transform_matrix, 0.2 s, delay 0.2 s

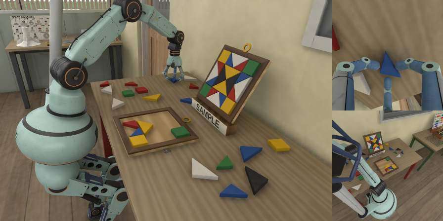R 538 192 834, 1 1 -100, -48 88 1, 39, tips 0 -28 132, 23 14 132, -24 14 132. Base. Camera -36 -1009 1323, 36 81 -47, 92 -39 2
matrix: -0.878 -0.479 0.007 0.538 -0.479 0.878 0.010 0.192 -0.011 0.005 -1.000 0.834; gripper: 0.039; thumb: 0.000 -0.028 0.132; index: 0.023 0.014 0.132; middle: -0.024 0.014 0.132
base: 0.000 0.000 0.000

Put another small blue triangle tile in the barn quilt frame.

matrix: -0.878 -0.478 0.009 0.538 -0.478 0.878 0.010 0.192 -0.013 0.005 -1.000 0.823; gripper: 0.037; thumb: 0.000 -0.025 0.132; index: 0.021 0.012 0.132; middle: -0.022 0.013 0.132
